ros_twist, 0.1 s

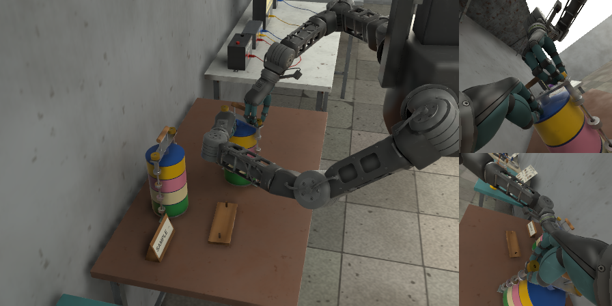R 448 -190 277, 1 0 -100, 71 70 0, 22, tips 15 28 125, 24 64 126, 6 65 126, -11 43 56. L 539 -188 237, -7 -68 -73, 7 73 -68, 0, tips 15 -46 120, 24 -49 125, 6 -51 126, -10 -41 63. Base. Camera 430 1193 1125, 7 -81 -58, -100 -8 -1

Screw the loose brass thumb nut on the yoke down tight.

right_twist: {linear: {x: 0.000, y: 0.000, z: 0.000}, angular: {x: 0.01, y: 0.00, z: 1.36}}
right_gripper: {position: 0.028}
right_thumb: {thumb_x: 0.002, thumb_y: -0.016, thumb_z: 0.002}
right_index: {index_x: -0.001, index_y: 0.017, index_z: 0.001}
right_middle: {middle_x: -0.001, middle_y: 0.014, middle_z: 0.002}
right_ring: {ring_x: 0.000, ring_y: 0.000, ring_z: 0.000}
left_twist: {linear: {x: 0.000, y: 0.000, z: 0.000}, angular: {x: 0.00, y: 0.00, z: 0.00}}
left_gripper: {position: 0.000}
left_thumb: {thumb_x: 0.000, thumb_y: 0.000, thumb_z: 0.000}
left_index: {index_x: 0.000, index_y: 0.000, index_z: 0.000}
left_middle: {middle_x: 0.000, middle_y: 0.000, middle_z: 0.000}
left_ring: {ring_x: 0.000, ring_y: 0.000, ring_z: 0.000}
cmd_vel: {linear: {x: 0.000, y: 0.000}, angular: {z: 0.00}}
